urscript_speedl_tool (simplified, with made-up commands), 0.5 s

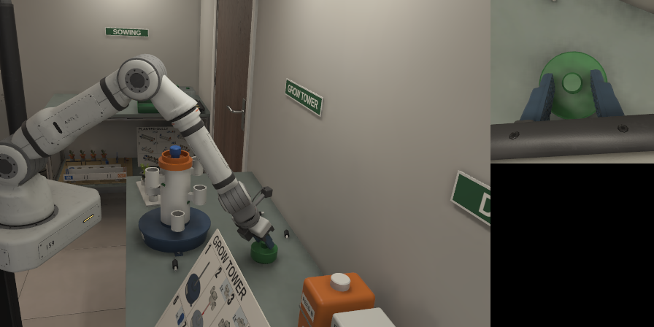R 97 654 1086, 42 81 41, 70 0 -71, 38. Base. Camera 1509, 2 36 93, 100 -6 0

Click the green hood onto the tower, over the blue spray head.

speedl(in_tool([-0.001, 0.000, 0.007, 0.00, 0.00, 0.00]), a=5)
rq_move(231)
set_base([0.000, 0.000, 0.000])
